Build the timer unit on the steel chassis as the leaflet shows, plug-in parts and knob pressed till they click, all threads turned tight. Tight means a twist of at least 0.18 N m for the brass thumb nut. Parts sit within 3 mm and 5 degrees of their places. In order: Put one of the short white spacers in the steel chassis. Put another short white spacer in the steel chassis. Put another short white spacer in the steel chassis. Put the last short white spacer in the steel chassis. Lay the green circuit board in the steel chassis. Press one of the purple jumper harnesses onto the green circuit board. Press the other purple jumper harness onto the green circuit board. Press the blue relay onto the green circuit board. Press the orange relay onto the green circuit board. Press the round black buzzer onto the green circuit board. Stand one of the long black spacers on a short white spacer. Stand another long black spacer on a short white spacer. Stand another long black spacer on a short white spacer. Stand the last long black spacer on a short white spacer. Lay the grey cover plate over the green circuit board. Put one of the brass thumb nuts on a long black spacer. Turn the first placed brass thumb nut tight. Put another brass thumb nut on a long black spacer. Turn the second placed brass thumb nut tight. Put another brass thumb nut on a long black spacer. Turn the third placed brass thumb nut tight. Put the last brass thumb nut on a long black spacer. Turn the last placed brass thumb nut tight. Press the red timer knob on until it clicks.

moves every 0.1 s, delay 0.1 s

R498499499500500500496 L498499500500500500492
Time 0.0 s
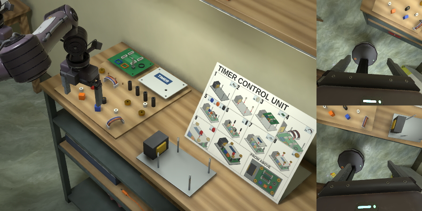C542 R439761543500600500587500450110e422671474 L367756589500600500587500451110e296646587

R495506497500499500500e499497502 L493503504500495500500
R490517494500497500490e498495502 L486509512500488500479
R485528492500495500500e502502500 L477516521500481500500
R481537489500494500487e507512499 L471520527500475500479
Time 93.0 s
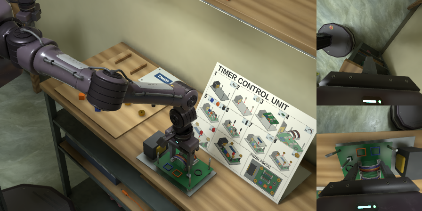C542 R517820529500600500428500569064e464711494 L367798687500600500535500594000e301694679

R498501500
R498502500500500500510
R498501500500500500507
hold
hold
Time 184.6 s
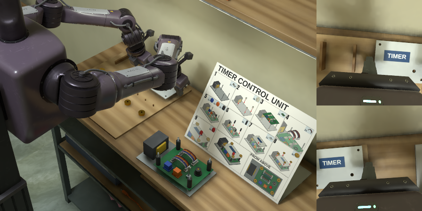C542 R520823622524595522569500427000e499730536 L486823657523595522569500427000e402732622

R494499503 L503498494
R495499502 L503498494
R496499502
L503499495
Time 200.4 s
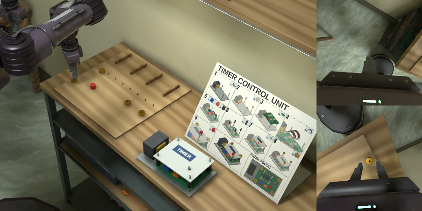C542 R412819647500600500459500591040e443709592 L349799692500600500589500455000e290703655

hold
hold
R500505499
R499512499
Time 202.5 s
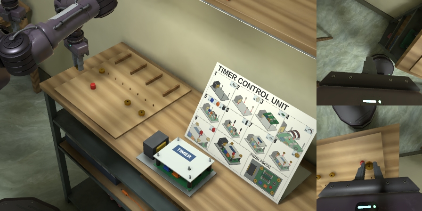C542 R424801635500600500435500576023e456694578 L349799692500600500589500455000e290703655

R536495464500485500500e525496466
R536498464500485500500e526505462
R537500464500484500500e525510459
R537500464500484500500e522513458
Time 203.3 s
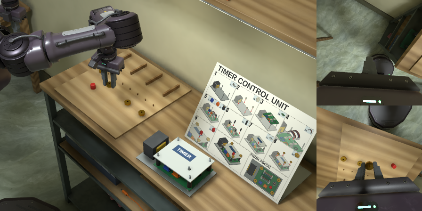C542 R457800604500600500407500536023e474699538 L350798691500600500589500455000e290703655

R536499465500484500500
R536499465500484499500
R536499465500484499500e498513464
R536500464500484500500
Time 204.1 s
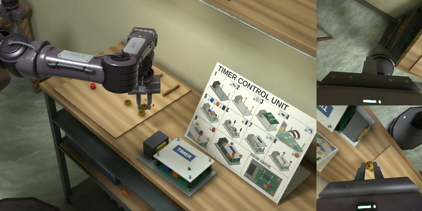C542 R490800572500600500401500488023e471709504 L350798691500600500589500455000e290703655

R536499466500484500500
R536499465500484500500
R535499466500484499500
R532499468500485499500
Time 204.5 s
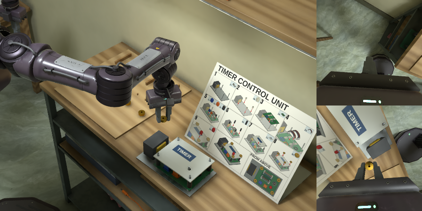C542 R506801556499600500407500464023e468712497 L350798691500600500589500455000e290703655

R526500473500487499500
R519500480499490500500
R509499490499495500500
hold
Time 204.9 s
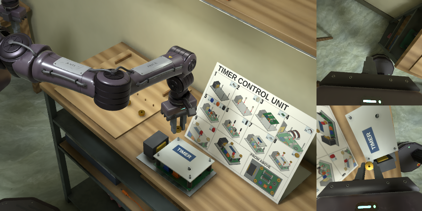C542 R515801548499600500413499451023e467712496 L350798691500600500589500455000e290703655

R499499500500500499500
hold
R498499499500499500500
R498504499500493500500
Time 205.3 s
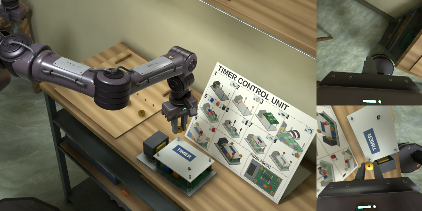C542 R515801548500600500413500451023e467712496 L350798691500600500589500455000e290703655

R499509500501488499500
R499513500501491499500
R499515499500495500500
R499514499500498500500
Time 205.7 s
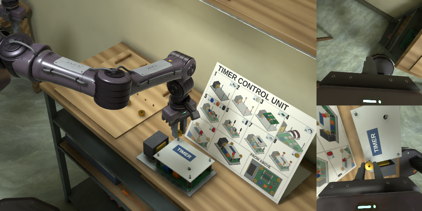C542 R515806548500600500420500440023e467712496 L350798691500600500589500455000e290703655

R498511500
R499506499
R499501499
hold
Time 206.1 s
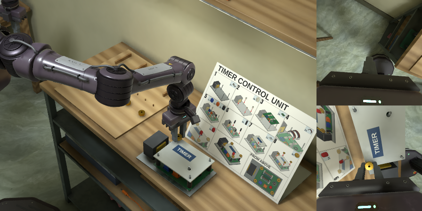C542 R515810548500600500421500439023e468712498 L349798691500600500589500455000e290703655

hold
R499500499500523500500
R499500499501547500500
R499500499501555500500
R499500499500555500500
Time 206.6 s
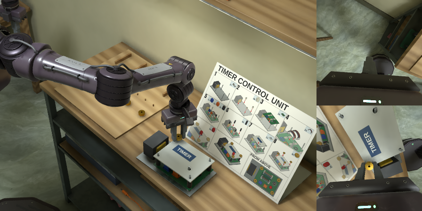C542 R515810548500600501402500480023e468712498 L350799691500600500589500455000e290703655

R499500499500555500500
R499500499500555500500
R499500499500555500500
R499500499501555500500
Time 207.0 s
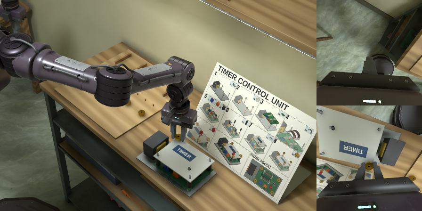C542 R515810548500600500419500559023e468712498 L350798691500600500589500455000e290703655

R499500499501555500500
R499500499501555501500
R499500499501556501500
R499500499500556500500
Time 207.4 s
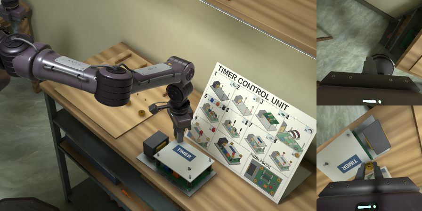C542 R515810548500600500479500598023e468712498 L350798691500600500589500455000e290703655

R499500499500555500500
R499500499501555500500
R499500499501556500500
R499500499501556500500
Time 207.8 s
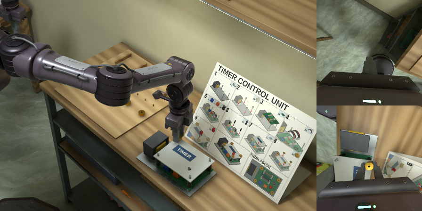C542 R515810548500600500567499574023e468711498 L350798691500600500589500455000e290703655

R499500499501555500500
R499500499501555500500
R499500499501555501500
R499500499501555501500
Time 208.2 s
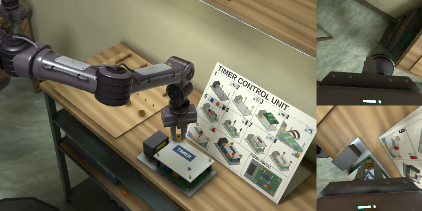C542 R515810548500600500600500500023e468711498 L350798691500600500589500455000e290703655

R499500499500555500500
R499499499500556501500
R499499499501556501500
R499499499500555500500
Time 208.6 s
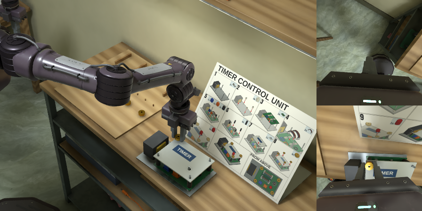C542 R515810548500600500574500433023e468711498 L350798691500600500589500455000e290703655

R499499499500555500500
R499499499501555500500
R499499499501554500500
R499499499501550501510
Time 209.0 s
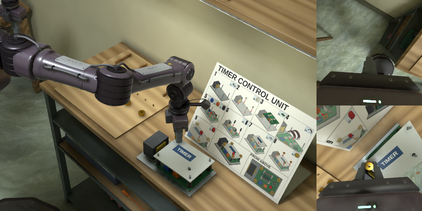C542 R515810548501600500499500400023e468711498 L350798691500600500589500455000e290703655

R499499499501532500509
hold
hold
R499499500500496500500
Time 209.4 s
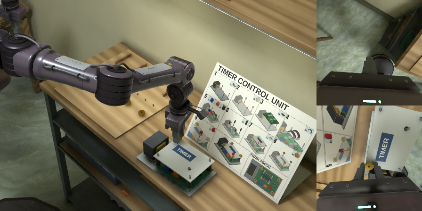C542 R515810547500600500452500412033e468711498 L350798691500600500589500455000e290703655

R498499501500477500500
R498499501500456500500
R499499500500448500500
R499499499500446500500
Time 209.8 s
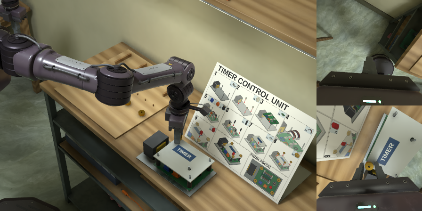C542 R515811548500600500495500400032e468711498 L350798691500600500589500455000e290703655

R499498499500446499500
R499499499500446499500
R498499500500446500500
R498499500500446500500
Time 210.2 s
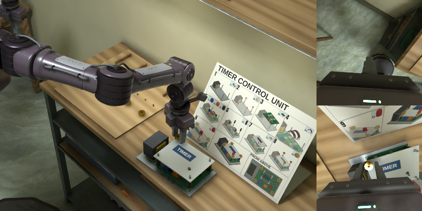C542 R516810547500600500563500422032e468711498 L350798691500600500589500455000e290703655

R499499500500446499500
R499498500500446499500
R499499499500446499500
R499499499500446500500
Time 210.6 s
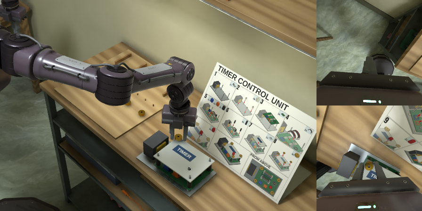C542 R515810548500600501600500494032e468711498 L350798691500600500589500455000e290703655

R499499499499446500500
R498499500500446499500
R499499500500446499500
R499499499500446499500
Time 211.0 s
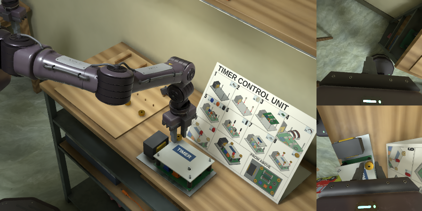C542 R515810548500600501564499577032e468711498 L350798691500600500589500455000e290703655

R498499500500447500500
R498498500500446500500
R499499499500446499500
R499499499500446499500
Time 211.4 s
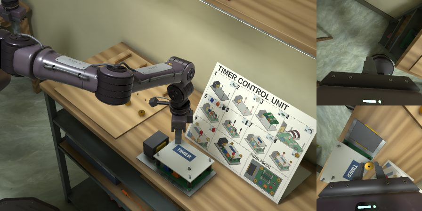C542 R515810548500600500487500599032e468711498 L350798691500600500589500455000e290703655

R499499499500446499500
R499499500500446500500
R499498500500446500500
R498499500500446499500
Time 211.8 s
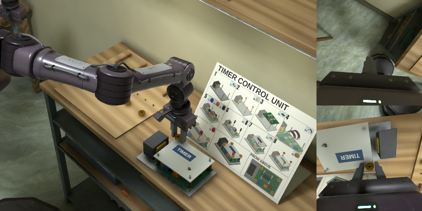C542 R516810548500600501418500557032e468711498 L350798691500600500589500455000e290703655

R498499499500446499500
R499499499500446500500
R499499499500447500500
R499499500500450499468
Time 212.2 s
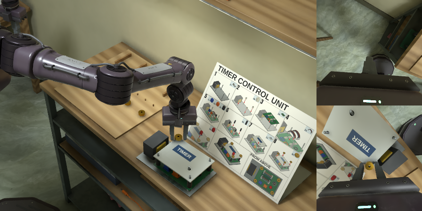C542 R515811548500600501402500478032e468710498 L350798691500600500589500455000e290703655

R499499500500466499500
R498499499500484500500
hold
R499498500500499500500
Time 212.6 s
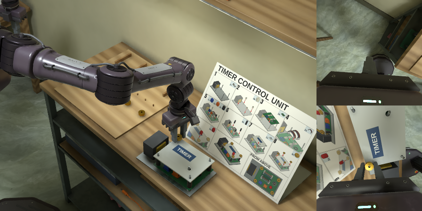C542 R515811548500600501420501440025e468710498 L350798691500600500589500455000e290703655

hold
hold
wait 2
R499498500500523500500
R499499500500547500500
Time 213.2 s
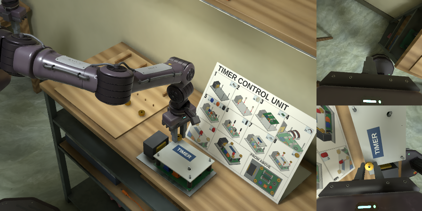C542 R515811548500600501421501439024e468710498 L350798691500600500589500455000e290703655

R499498500500554500500
R499498500500554500500
R499498500500555501500
R499498500501555501500
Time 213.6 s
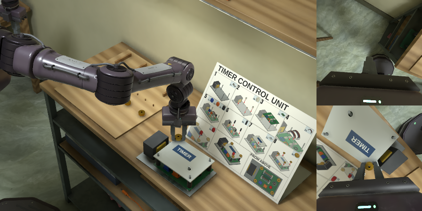C542 R515811548501600500402501522024e468710498 L350798691500600500589500455000e290703655

R499499500501554500500
R500499500501554500500
R500499500501555500500
R500499500501555500500
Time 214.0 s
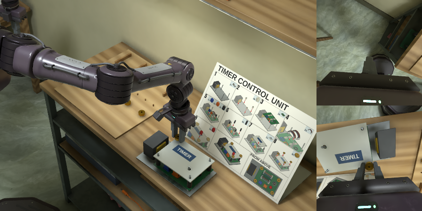C542 R515811548500600500442500581024e468710498 L350798691500600500589500455000e290703655

R500499500501555500500
R500499500501554500500
R500499499501554500500
R500499499501555500500
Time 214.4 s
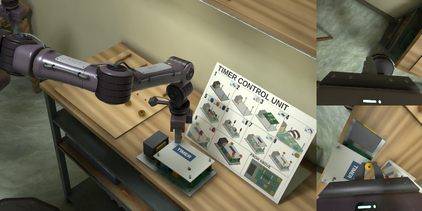C542 R515811548500600500522500598024e469710499 L350798691500600500589500455000e290703655

R500499499501555500500
R500499499501554500500
R500499499501555500500
R500499499500555500500
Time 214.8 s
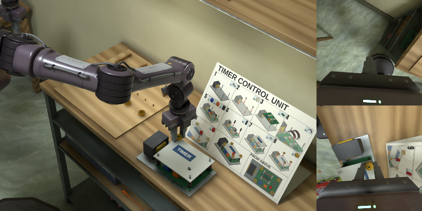C542 R515811548500600500592500540024e469710499 L350798691500600500589500455000e290703655

R500499499500554500500
R499499499500554500500
R499499499500555500500
R499499499500555500500
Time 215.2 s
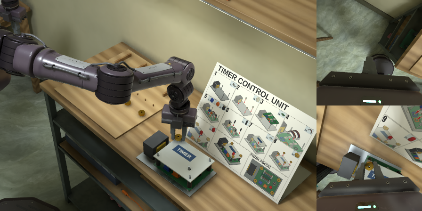C542 R515811548500600500595500468024e469710499 L350798691500600500589500455000e290703655

R499499499500555500500
R499499499500554500500
R499499499501554500500
R499499499501555500500
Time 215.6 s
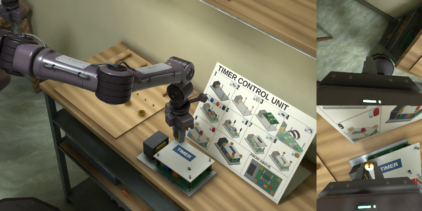C542 R515811548500600500530500405024e469710499 L350798691500600500589500455000e290703655

R499499499501554500500
R499499499501550500510
R499498500501532500507
hold
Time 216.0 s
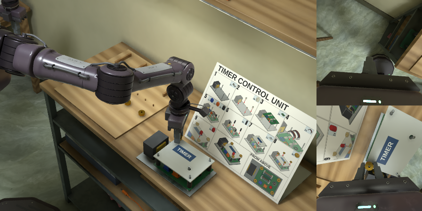C542 R515811548500600500456500410024e469710499 L350798691500600500589500455000e290703655

hold
hold
R498499499
R498499499500496500500
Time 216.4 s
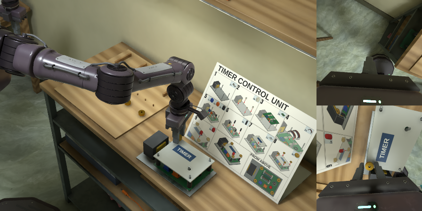C542 R516811548501600500452501412031e469710498 L350798691500600500589500455000e290703655

R498499499500477500500
R499499500500457500500
R499499500500448500500
R498499500500446500500
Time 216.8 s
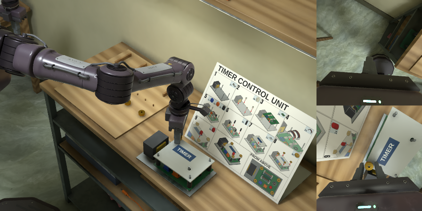C542 R516811548500600501495501400031e469710499 L350798691500600500589500455000e290703655

R498499499500446499500
R499499499500446499500
R499499499500446499500
R498499500500446500500
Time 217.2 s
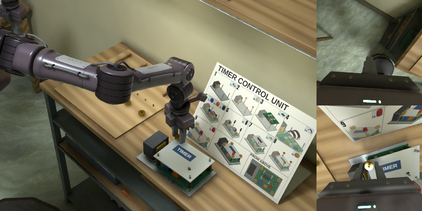C542 R516811548500600501570500429031e468710498 L350798691500600500589500455000e290703655

R498499500499446500500
R499499500500446499500
R499499499500446499500
R499499499500446499500
